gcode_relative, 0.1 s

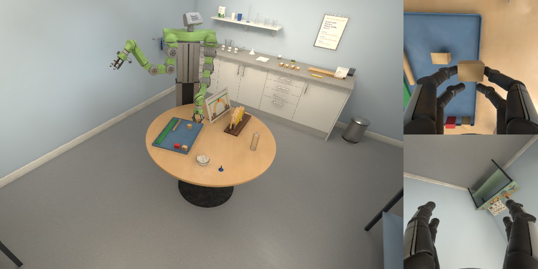R 267 -713 564, 24 -66 -71, 94 -3 35, 126, tips 18 -74 147, 18 74 147, -18 74 147, -18 -74 147. L 556 19 127, 2 0 -100, 46 89 0, 41, tips 18 28 147, 18 -29 147, -18 -18 145, -18 19 145. Base. Camera 2306 -318 1332, -77 17 -61, 17 98 6

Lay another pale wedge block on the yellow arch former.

T2 G91 G1 X4.3 Y7.8 Z22.2 A-0.1 B-0.4 C-0.3 S25.6
T2 M100 (thumb) 0.0 1.4 0.3
T2 M100 (middle) 0.0 -1.6 0.7
T2 M100 (ring) 0.0 1.7 0.5
